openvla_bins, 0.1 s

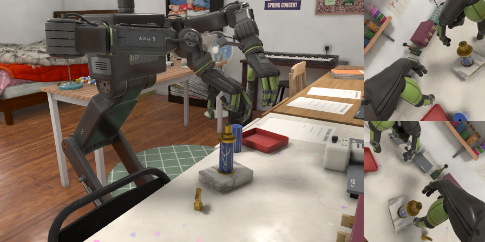R 123 -13 856, 2 95 32, 97 6 -25, 67, tips 15 5 125, 23 88 126, 6 87 126, -10 40 66, -21 39 59. L 236 -67 965, 1 95 32, -40 -29 87, 58, tips 15 -10 124, 24 -83 126, 6 -83 125, -10 -40 66, -22 -39 60. Base. Camera 1211, -2 -95 -32

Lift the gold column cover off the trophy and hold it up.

128 141 132 128 128 128 178 128 128 128 128 128 128 128 128 128 128 128 128 128 128 128 128 128 128 128 128 128 154 128 128 128 128 128 128 128 128 128 128 128 128 128 128 128 128 128 128
